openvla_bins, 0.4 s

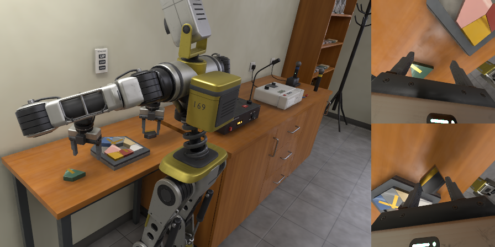R -166 37 1384, -11 90 42, 99 9 5, 57. L -391 122 1152, -10 85 52, 98 17 -9, 87. Base. Camera 1502, 11 -90 -41

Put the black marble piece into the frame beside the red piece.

114 131 116 133 73 104 108 109 141 105 108 177 155 201 128 128 128
